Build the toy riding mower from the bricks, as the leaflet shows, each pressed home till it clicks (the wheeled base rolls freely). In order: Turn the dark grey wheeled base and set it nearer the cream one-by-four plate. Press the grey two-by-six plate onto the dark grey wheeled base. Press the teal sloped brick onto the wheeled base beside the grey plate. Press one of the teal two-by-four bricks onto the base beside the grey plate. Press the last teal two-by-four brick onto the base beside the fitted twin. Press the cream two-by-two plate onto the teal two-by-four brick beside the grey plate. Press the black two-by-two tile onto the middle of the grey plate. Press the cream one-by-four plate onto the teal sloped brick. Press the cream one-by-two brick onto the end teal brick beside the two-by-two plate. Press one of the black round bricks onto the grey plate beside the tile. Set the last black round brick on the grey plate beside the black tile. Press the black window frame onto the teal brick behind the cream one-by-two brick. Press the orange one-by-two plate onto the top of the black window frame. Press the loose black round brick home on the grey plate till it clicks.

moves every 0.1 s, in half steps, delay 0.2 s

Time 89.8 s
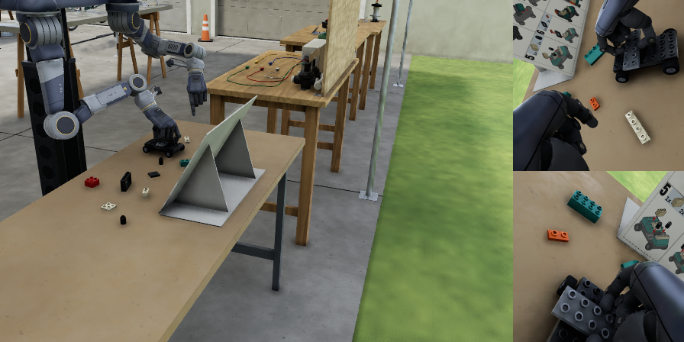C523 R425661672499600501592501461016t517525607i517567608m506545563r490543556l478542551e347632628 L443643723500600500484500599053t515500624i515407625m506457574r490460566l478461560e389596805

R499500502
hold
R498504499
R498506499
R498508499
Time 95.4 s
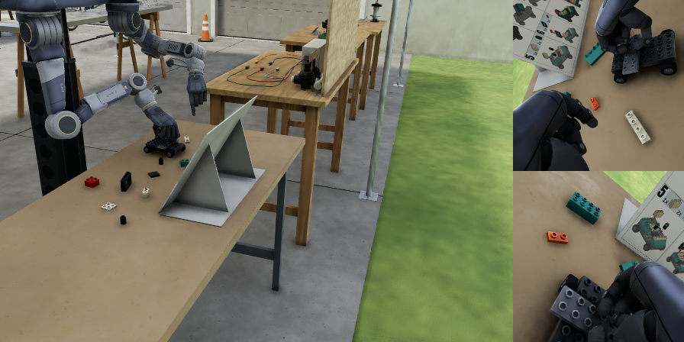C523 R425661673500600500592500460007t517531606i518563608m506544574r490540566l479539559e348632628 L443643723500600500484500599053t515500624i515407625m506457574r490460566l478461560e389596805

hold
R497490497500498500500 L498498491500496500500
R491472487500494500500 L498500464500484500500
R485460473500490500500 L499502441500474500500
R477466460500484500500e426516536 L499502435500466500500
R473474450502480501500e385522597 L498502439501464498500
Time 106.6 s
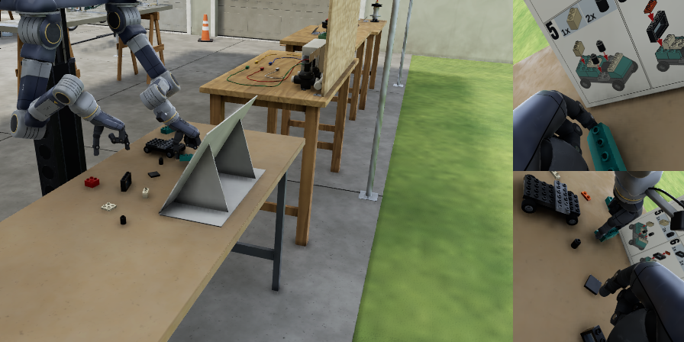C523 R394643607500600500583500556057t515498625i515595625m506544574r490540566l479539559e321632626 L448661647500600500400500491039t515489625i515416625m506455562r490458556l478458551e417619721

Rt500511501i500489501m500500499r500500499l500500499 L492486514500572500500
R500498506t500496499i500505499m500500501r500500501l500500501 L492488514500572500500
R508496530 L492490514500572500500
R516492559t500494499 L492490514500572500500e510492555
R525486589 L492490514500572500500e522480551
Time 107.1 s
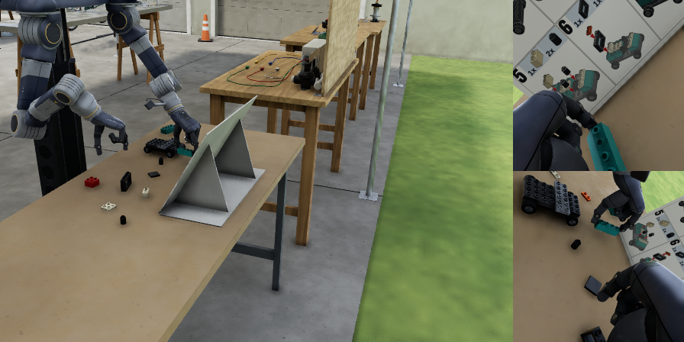C523 R394643608500600500583500555048t515504625i515590626m506544574r490540566l478539559e321632626 L446658650500600500416500555038t515489625i515416625m506455562r490458556l478458551e416623740

R534484610 L493490517500572500500e528474544
R537482620 L491492516500572500500e535468538
R537482620498498499500 L491492516500570500500
R532484614492486493500 L492492514499566502500
R528488607485474487500e504496459 L492492512499562502500
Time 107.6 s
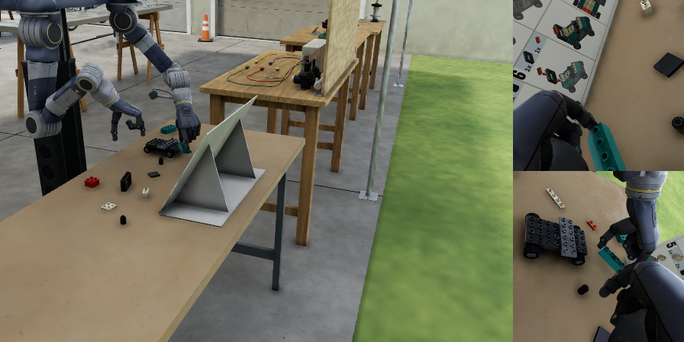C523 R403639635500600500583500556055t515499624i515594625m506544575r490540566l478539560e327635639 L444656654500600500469500595038t515489625i515416625m506455562r490458556l478458551e421618753

R528492607480464482500e507492427 L489492516500564500500
R529500611476452474500e522492440 L486490519500568500500
R527518611476448470500e519496470 L474484536500556500500
R525540604478450468500e507496475 L459474561500536500500
R520552579485462473500 L455486568500518500500
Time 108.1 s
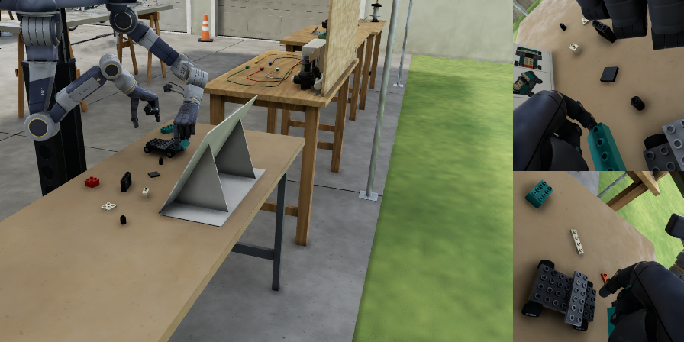C523 R411637665519597485561500579055t515499624i515594625m506544575r490540566l478539560e331633630 L441654658500600500528500596038t515489625i515416625m506455562r490458556l478458551e430609756

R509560540491476483500 L466514550
R502552509497488491500 L479526527
R501528496 L491516508
L498504499502500501500
hold
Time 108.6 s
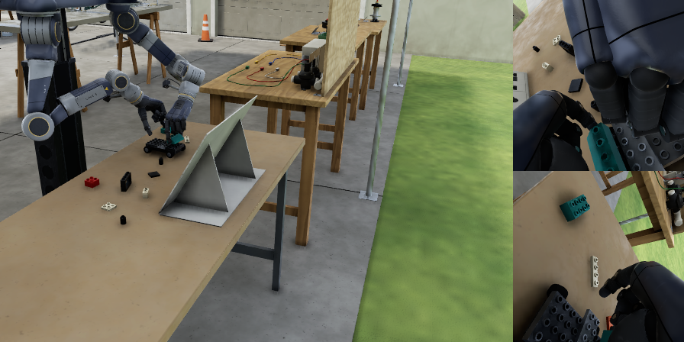C523 R415650679539590483540500592055t515499624i515594625m506544575r490540566l478539560e332631619 L433654671500600500539500592038t515489625i515416625m506455562r490458556l478458551e424611766

hold
L498498501
hold
R497500497
hold
hold
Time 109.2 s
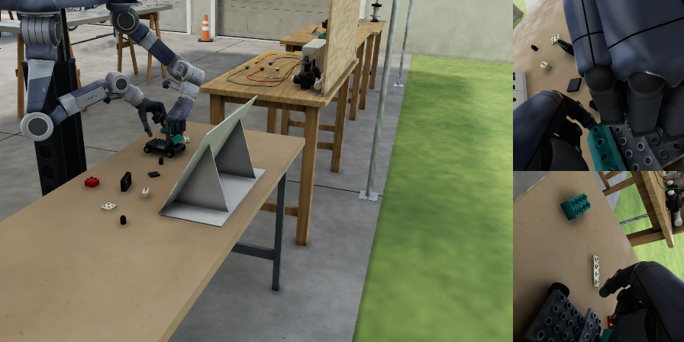C523 R416650679539591483540500592055t515499624i515594625m506544575r490540566l478539560e331630618 L433655671500600501539499592038t515489625i515416625m506455562r490458556l478458551e424611766

R498498499
hold
R498502499
R502522499
R506544495
R504554495e493492483
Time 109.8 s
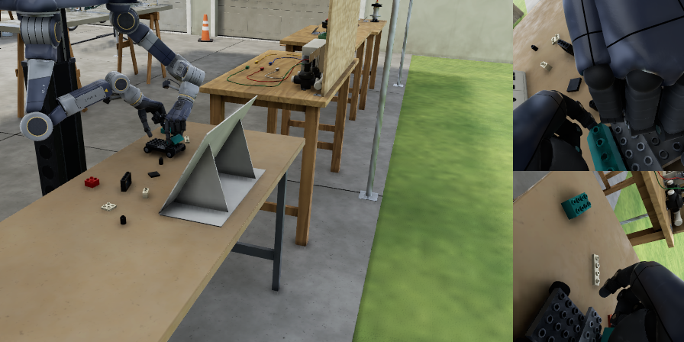C523 R416651678539590483540500592055t515499624i515594625m506544575r490540566l478539560e331630617 L433655671500600501539499592038t515489625i515416625m506455562r490458556l478458551e424611766

R499550498
R496530499
R498510499
hold
hold
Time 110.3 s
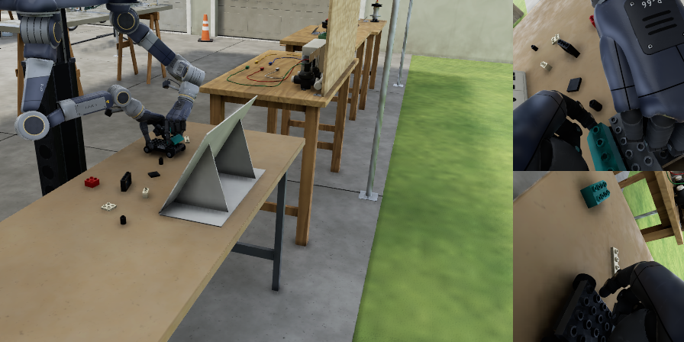C523 R416662677539591483540500592055t515499624i515594625m506544575r490540566l478539560e330628613 L433655671500600501539499592038t515489625i515416625m506455562r490458556l478458551e424611766

hold
hold
R498498501
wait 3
Rt500506500i500494500
hold
Rt500506500i500494500
Rt500505500i500494500
Rt500505500i500494500
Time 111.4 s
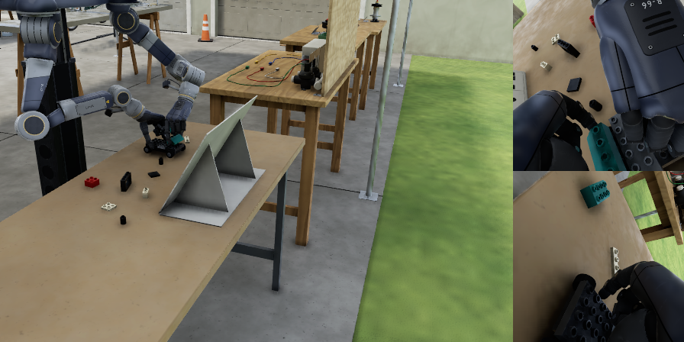C523 R416662677539591483540500592048t515503624i515590625m506544575r490540566l478539560e330628613 L433655671500600501539499592038t515489625i515416625m506455562r490458556l478458551e424611766

Rt500505500i500494500
Rt500505500i499500500
Rt500504500i500495500
Rt501512500i501487500m500500497r500500497l501501498
Rt501519498i502478497
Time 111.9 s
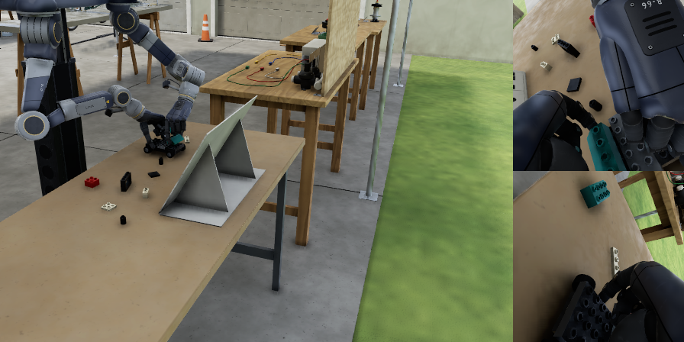C523 R416662677539591483540500592041t515508624i515585625m506544575r490540566l478539560e330628613 L433655671500600501539499592038t515489625i515416625m506455562r490458556l478458551e424611766

Rt501522498i502477497m500500497r500500497l501501497
Rt501523497i502477496m500500497r500500497l501500497
Rm500500497r500500497
Rm500500497r500500497l500500498
Rm500500497r500500497l500500498
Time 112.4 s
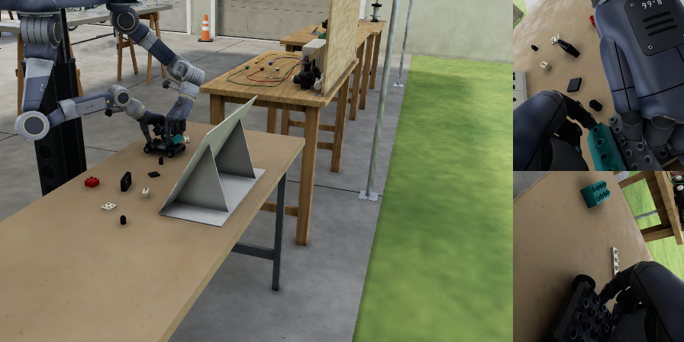C523 R416662677539591483540500592038t515510624i515582625m506544571r490540563l479540557e330628613 L433655671500600501539499592038t515489625i515416625m506455562r490458556l478458551e424611766

L498502499
Rm500500497r500501497l500501498 L501508498
L501514498500498500500
Rm500500497l500501498 L498512499
L498510499
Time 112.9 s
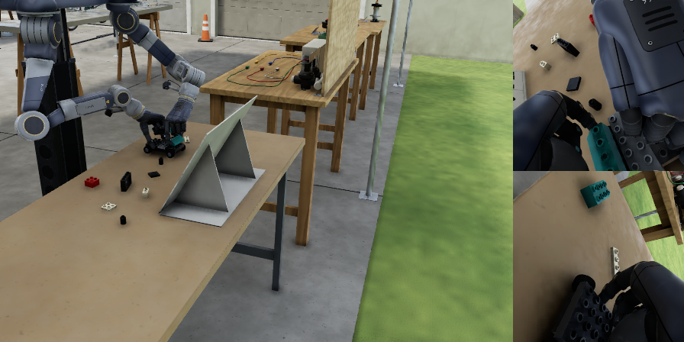C523 R416662677539591483540500592038t515510624i516582625m506544566r491540558l479540553e330628613 L433656670500600501539499592038t515489625i515416625m506455562r490458556l478458551e424611766

Rt502523497m500501498r499501499l500501498 L498510499
L498508501
hold
Rr500501499
R499500502
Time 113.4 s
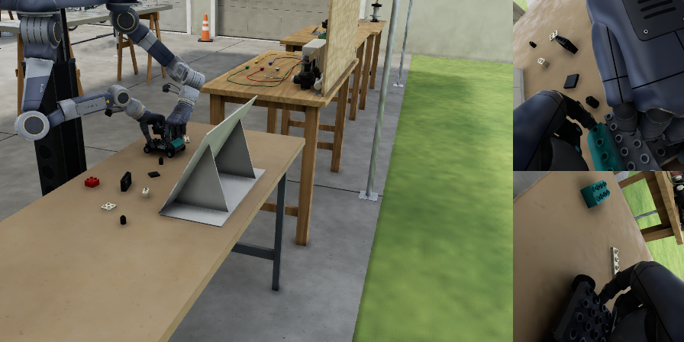C523 R416662677539591483540500592039t515510624i516582625m506545563r490542557l478542551e330628613 L433658670500600501538500592039t515489625i515417625m506455562r490458556l478458551e423612766

hold
hold
L498506499t503473495i503527496m500500501r500499500
L498508499t504459489i505540489l500500501
L498510499t504457488i505542488
L498514501t503456487i504543487
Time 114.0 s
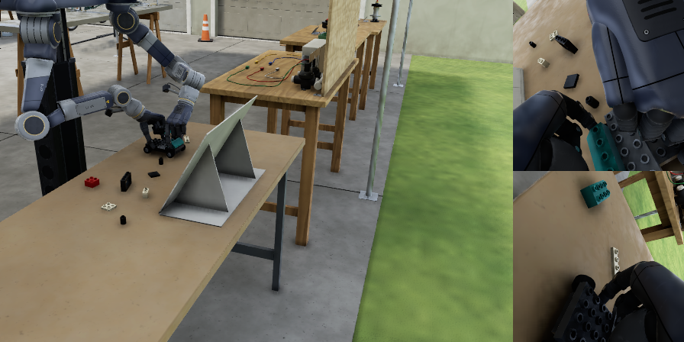C523 R416662677539590483540500592039t515509624i516582625m506545563r490542556l478542551e330628613 L433658670500600501538499592039t515489625i515417625m506455562r490458556l478458551e423612766

L498518501t503456487l501500500
L498522501
L500526500
L500526500
L499526502
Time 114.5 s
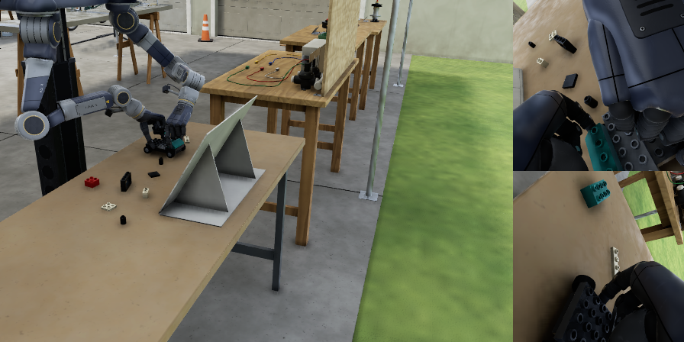C523 R416662677539590483540500592039t515509624i515582625m506545563r490542556l478542551e330628613 L433659670500600500539500592038t514489624i513418625m506455563r490457556l478458551e422613765

hold
hold
hold
Rt502514499i501487499 L499512502t502472495i504526495
Rt500502500i500498500 L498500499500500500500t500495500i500505500
